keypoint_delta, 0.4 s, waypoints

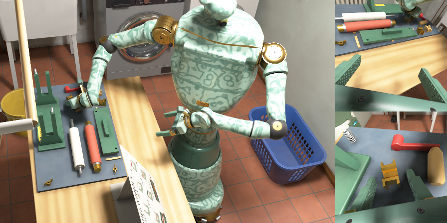R -340 1499 1495, -52 64 56, 73 0 68, 57. L 103 1359 1242, -81 53 25, 28 -1 96, 110. Base. Camera 1532, 7 71 70, 100 -9 0

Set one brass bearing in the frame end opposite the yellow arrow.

R501500500528500527469500473 L499500500 B500500500
